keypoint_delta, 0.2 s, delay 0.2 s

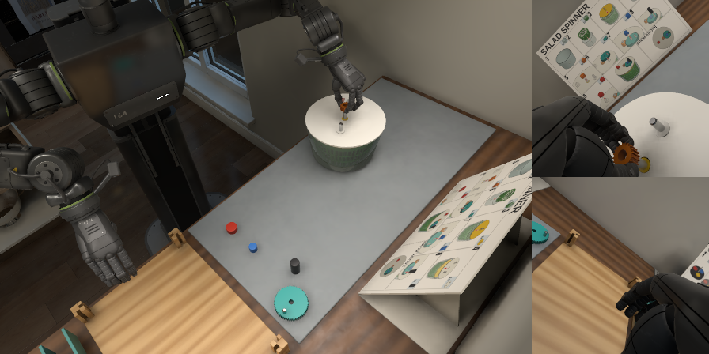R -327 609 330, 0 100 0, 53 0 -85, 59, tips 13 3 105, 18 75 106, 3 75 105, -10 76 102, -24 78 91. L 139 631 743, 0 100 0, -68 0 73, 14, tips 12 -25 104, 20 -51 106, 5 -53 105, -9 -35 47, -18 -35 43. Base. Camera 804, -8 77 64, 100 10 0

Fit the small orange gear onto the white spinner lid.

R500500500497500504502500496t500500500i500500500m500500500r500500500l500500500 L499526500509499491491499510t501486495i499507498m500507497r500500500l500500500 B500500500
